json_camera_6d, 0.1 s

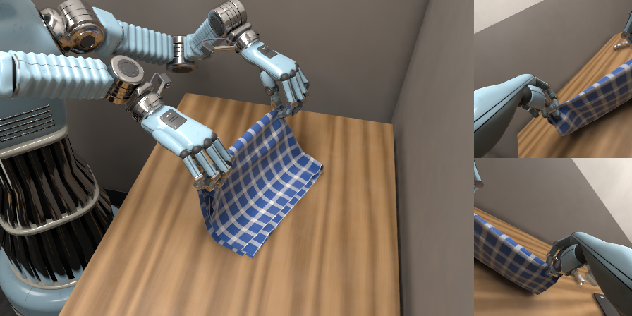R -50 33 864, 14 78 61, 81 26 -53, 0, tips 16 75 127, 26 91 127, 7 93 127, -11 90 123, -28 93 106. L 101 -109 1020, 4 84 55, -79 -31 53, 0, tips 18 -76 126, 24 -92 127, 6 -91 127, -11 -90 123, -28 -93 106. Camera 752, 2 -74 -67
{"right": {"position": [-0.050, 0.033, 0.864], "rotation": [0.574, -0.565, 0.593, 0.806, 0.263, -0.530], "gripper": 0.000, "thumb": [0.016, 0.075, 0.127], "index": [0.026, 0.091, 0.127], "middle": [0.007, 0.093, 0.127], "ring": [-0.011, 0.090, 0.123], "little": [-0.028, 0.093, 0.106]}, "left": {"position": [0.101, -0.109, 1.020], "rotation": [-0.618, 0.452, -0.644, -0.785, -0.311, 0.535], "gripper": 0.000, "thumb": [0.018, -0.076, 0.126], "index": [0.024, -0.092, 0.127], "middle": [0.006, -0.091, 0.127], "ring": [-0.011, -0.090, 0.123], "little": [-0.028, -0.093, 0.106]}}

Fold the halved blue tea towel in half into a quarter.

{"right": {"position": [-0.067, 0.044, 0.890], "rotation": [0.575, -0.561, 0.596, 0.809, 0.277, -0.519], "gripper": 0.000, "thumb": [0.018, 0.092, 0.120], "index": [0.022, 0.081, 0.124], "middle": [0.006, 0.088, 0.125], "ring": [-0.011, 0.090, 0.122], "little": [-0.028, 0.094, 0.106]}, "left": {"position": [0.085, -0.098, 1.048], "rotation": [-0.630, 0.428, -0.649, -0.777, -0.322, 0.541], "gripper": 0.000, "thumb": [0.018, -0.088, 0.122], "index": [0.022, -0.083, 0.123], "middle": [0.006, -0.087, 0.125], "ring": [-0.011, -0.091, 0.123], "little": [-0.027, -0.093, 0.106]}}
